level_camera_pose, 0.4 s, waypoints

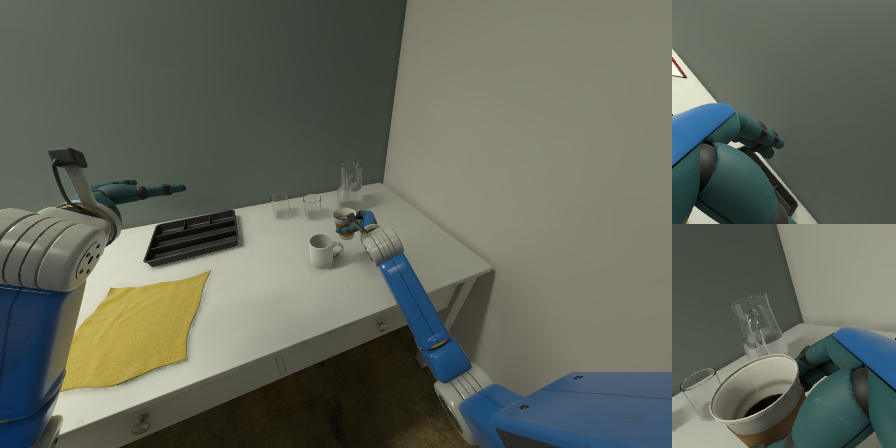R 35 406 577, -66 50 57, 61 -8 78, 55, tips 15 10 124, 21 80 125, 4 79 125. L -341 185 381, 27 20 94, 96 -10 -26, 96, tips 15 12 123, 21 -106 124, 4 -106 125. Base. Head -12 35. Camera 1313, 0 58 82, 100 0 0
R509601394434550557561492578055t500500500i500500500m500500500 L415546345527520594596490474096t500500500i500500500m500500500 B500500500 E500500

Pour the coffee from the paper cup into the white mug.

R507602394447562558558475578040t501509500i501495500m500497500 L415546345527520594596491474096
